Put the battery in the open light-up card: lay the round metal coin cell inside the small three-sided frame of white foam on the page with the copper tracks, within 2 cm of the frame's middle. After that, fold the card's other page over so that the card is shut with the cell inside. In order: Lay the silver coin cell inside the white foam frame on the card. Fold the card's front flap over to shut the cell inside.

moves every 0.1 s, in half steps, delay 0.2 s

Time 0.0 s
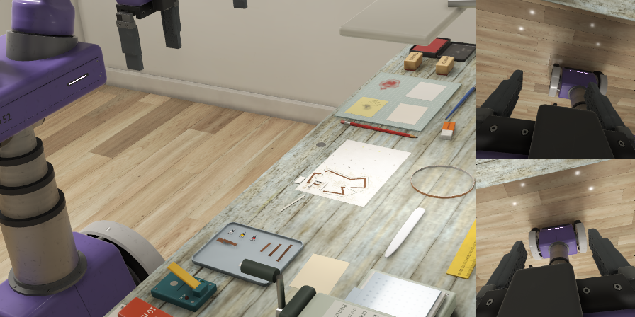C529 R454612547500600500446500416094e381538559 L497615627500600500446500416094e435536663

hold
R500504500 L500504500
R500516500e500516500 L500516500e500516500
R500532500e500534500 L500532500e500534500
R500546500e500544500 L500546500e500544500
R500552498e502544498 L500552500e502544498
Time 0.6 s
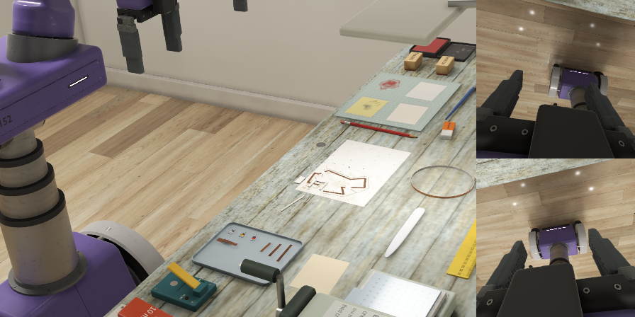C529 R454615547500600500446500416094e382539559 L497617627500600500446500416094e435537663

R500548500e500542498 L500548500e502542500
R500542500e500540500 L500542500e500540500
R500540500e500540500 L500540500e500540500
R500538500e500540500 L500538500e500540500
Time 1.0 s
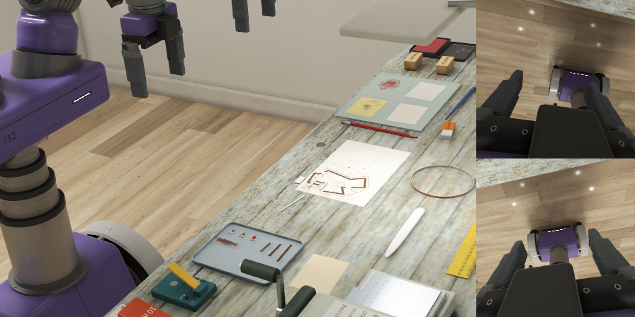C529 R454625547500600500446500416094e382549559 L497628626500600500446500416094e435547663

R500540500e500540500 L500538500e500540500
R500536500e500538502 L500536500e500540500
R500526500e498538502 L500528500e498538502
R500512500e498522502 Le498522502
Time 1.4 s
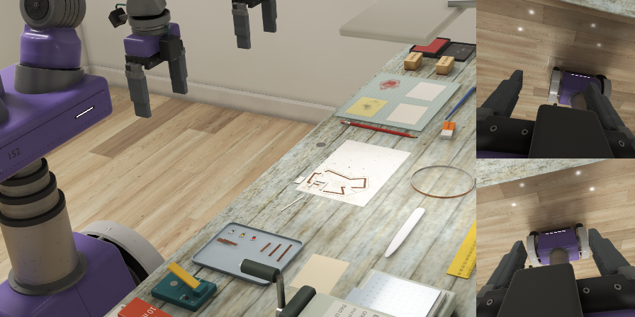C529 R454634547500600500446500416094e382558559 L497637626500600500446500416094e435556663

L500502500
hold
hold
hold
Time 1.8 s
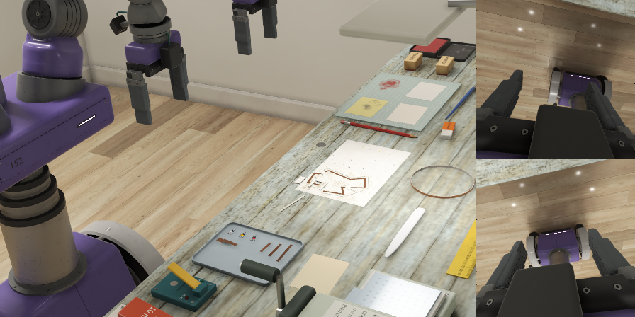C529 R454636547500600500446500416094e381563559 L497639626500600500446500416094e435561663

L517524475492500488460
L533544450483500474460
L539552439480500469460
L539550439480500469500
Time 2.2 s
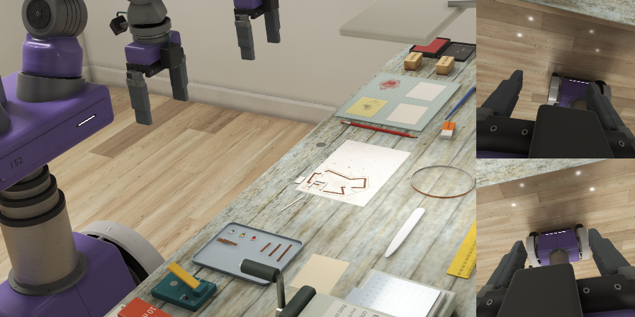C529 R454637547500600500446500416094e382563559 L499643623506600496446500416094e435561662

L541550441480500469500
L541550441480500469460
L541550439480500469472
L539550439479500471500
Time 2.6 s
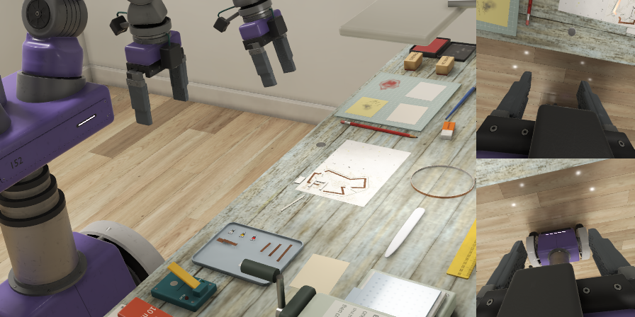C529 R454637547500600500446500416094e382563559 L508655610528594482446500416063e437563659

L538552447485500476500
L538556455488500481500
L538556465
L534552476
